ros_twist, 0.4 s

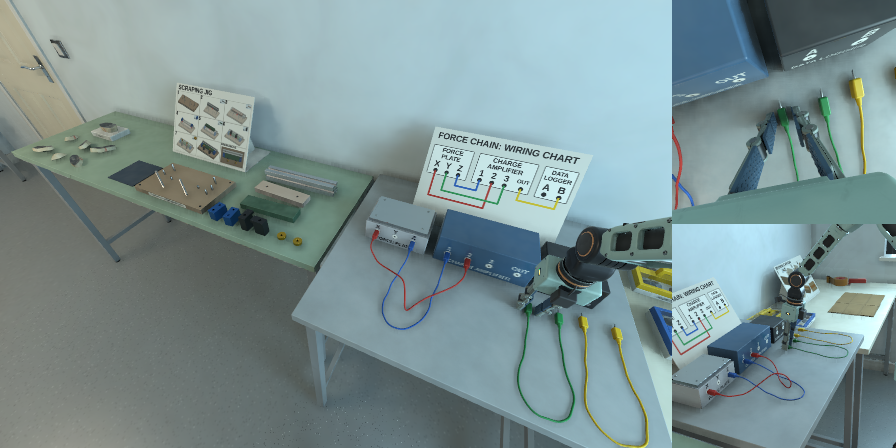R 588 80 884, 20 6 -98, 27 -96 0, 29. Base. Camera -18 190 1522, 54 48 -69, 67 -75 0

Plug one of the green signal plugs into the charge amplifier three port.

twist: {linear: {x: 0.000, y: 0.000, z: 0.000}, angular: {x: 0.00, y: 0.00, z: 0.00}}
gripper: {position: 0.000}
cmd_vel: {linear: {x: 0.000, y: 0.000}, angular: {z: 0.000}}
